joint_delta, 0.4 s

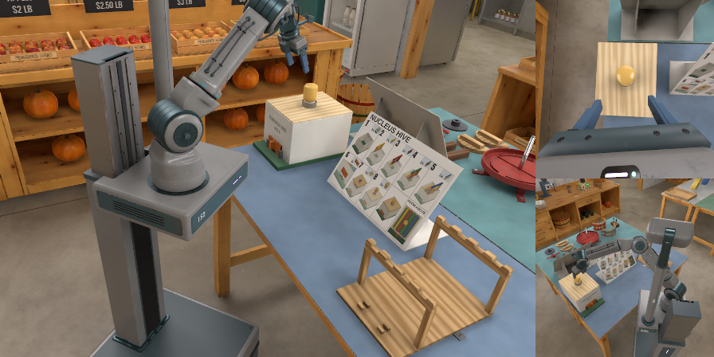R joints -59 44 47 76 -51 60 56, 142 665 1131, 19 32 -93, 85 -52 0, 82. Torso joints 600. Base. Camera 671 -856 1668, -32 78 -54, 91 41 5

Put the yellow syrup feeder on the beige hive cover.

done
